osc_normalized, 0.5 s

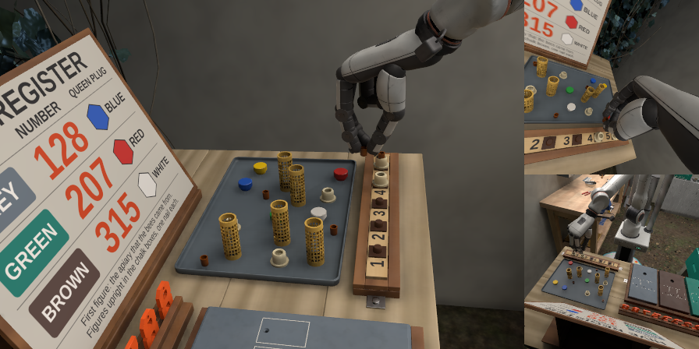R 560 -224 108, 9 -2 -100, 90 -43 9, 3, tips 21 52 177, 34 77 178, 9 75 177, -14 58 87, -30 57 78. Camera 479 542 498, 28 -82 -50, -96 -27 -9

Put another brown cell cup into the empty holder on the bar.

[-0.129, -0.056, -0.191, 0.001, 0.006, -0.106, 1.00, 0.015, 0.007, -0.002, -0.003, -0.008, -0.001, 0.000, 0.000, 0.000, 0.000, 0.000, 0.000, 0.000, 0.000, 0.000]
